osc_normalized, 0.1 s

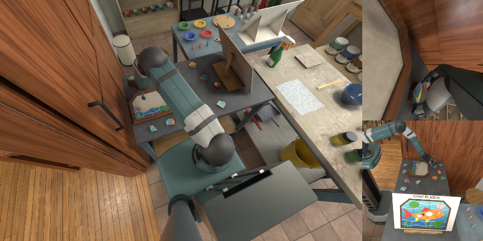R 729 165 19, 51 -36 -78, 57 82 0, 37, tips 15 12 124, 15 83 126, 6 44 74. Base. Camera -3 149 817, 40 -17 -90, -40 -92 0

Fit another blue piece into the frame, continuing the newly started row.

[-0.001, 0.003, -0.003, 0.000, 0.000, 0.000, 0.35, 0.000, 0.000, 0.000, 0.000, -0.009, 0.000, 0.000, 0.000, 0.000, 0.000, 0.000, 0.000]
